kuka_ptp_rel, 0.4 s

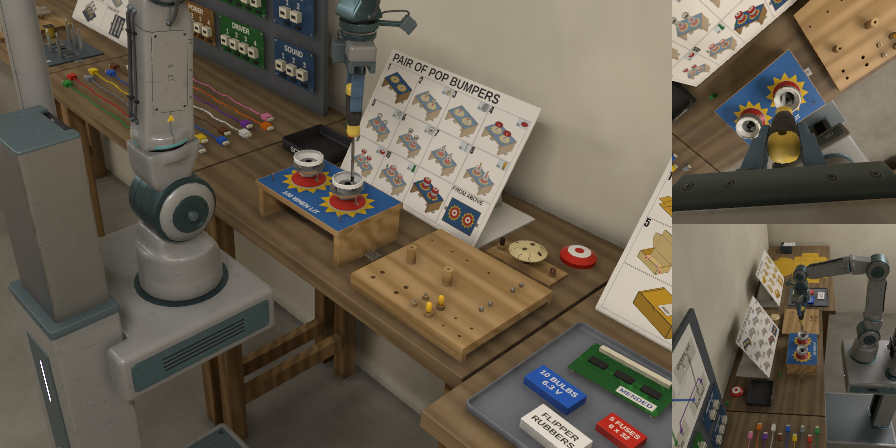R joints 1 -2 -8 108 1 75 24, 420 -50 268, -2 3 -100, -54 -84 -1, 31. Torso joints 510. Base. Camera -474 -1010 821, 56 63 -53, 75 -66 1

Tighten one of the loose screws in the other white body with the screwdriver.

PTP_REL {A1 1.61, A2 -1.16, A3 1.40, A4 1.22, A5 0.56, A6 -1.71, A7 48.17}
GRIP(21.5)
